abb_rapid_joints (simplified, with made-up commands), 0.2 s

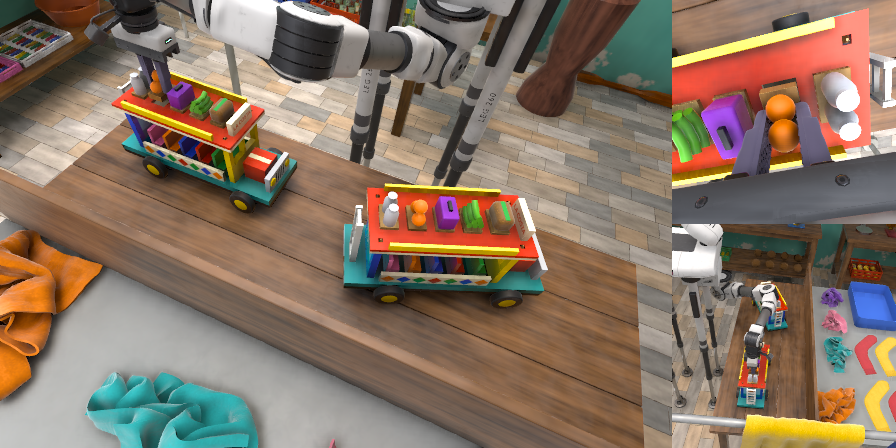R joints 28 111 93 82 71 91 -103, 448 -539 223, 5 0 -100, -10 -100 0, 23. Torso joints 625. Base. Camera 997 -8 721, -56 -12 -82, -30 95 6
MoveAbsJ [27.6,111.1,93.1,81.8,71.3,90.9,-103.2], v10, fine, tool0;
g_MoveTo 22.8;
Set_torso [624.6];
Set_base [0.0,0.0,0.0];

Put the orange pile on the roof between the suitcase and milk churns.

MoveAbsJ [27.5,110.9,93.2,82.0,71.4,90.6,-103.3], v20, fine, tool0;
g_MoveTo 0.0;
